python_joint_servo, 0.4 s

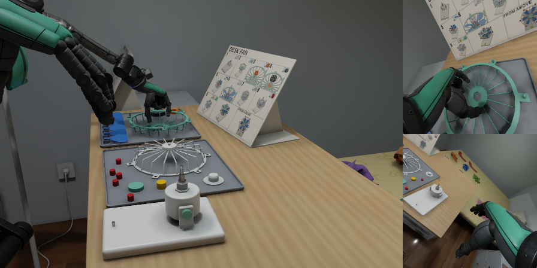R joints 106 79 -51 126 -80 89 -154, 420 -239 321, 0 0 -100, 91 42 0, 96, tips 15 -12 123, 21 106 124, 4 106 125, -13 107 122, -28 104 102. L joints 35 118 -58 103 70 -25 70, 408 638 47, 9 -5 -100, -68 -74 -2, 47, tips 15 -4 124, 15 -89 125, 6 -44 74, -10 -40 66, -22 -39 60. Torso joints 160. Base. Camera 600 -621 442, -3 94 -34, 100 3 -1
right.servo_j([1.851, 1.378, -0.891, 2.197, -1.400, 1.557, -2.696])
right.gripper.move(0.096)
right.move_thumb(0.015, -0.012, 0.123)
right.move_index(0.021, 0.106, 0.124)
right.move_middle(0.004, 0.106, 0.125)
right.move_ring(-0.013, 0.107, 0.122)
right.move_little(-0.028, 0.104, 0.102)
left.servo_j([0.615, 2.051, -1.008, 1.794, 1.216, -0.436, 1.230])
left.gripper.move(0.047)
left.move_thumb(0.015, -0.004, 0.124)
left.move_index(0.015, -0.089, 0.125)
left.move_middle(0.006, -0.044, 0.074)
left.move_ring(-0.010, -0.040, 0.066)
left.move_little(-0.022, -0.039, 0.060)
torso.move(0.160)
base.move(0.000, 0.000, 0.000)

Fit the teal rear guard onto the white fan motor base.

left.servo_j([0.618, 2.029, -1.025, 1.790, 1.161, -0.430, 1.272])
left.move_thumb(0.015, -0.005, 0.124)
left.move_index(0.015, -0.088, 0.125)
left.move_little(-0.021, -0.039, 0.060)
